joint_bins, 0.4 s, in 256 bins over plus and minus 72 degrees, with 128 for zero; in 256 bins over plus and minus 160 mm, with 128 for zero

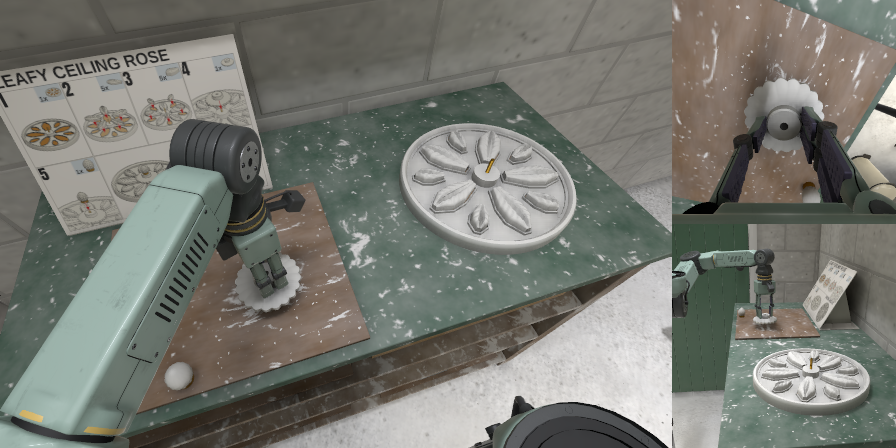R joints -90 104 75 119 71 95 41, 583 190 73, 1 0 -100, -95 -31 0, 43. Torso joints 618. Base. Camera 296 145 553, 57 -15 -80, -29 -96 -2

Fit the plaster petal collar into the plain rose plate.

140 139 118 123 114 132 115 72 128 128 128 128
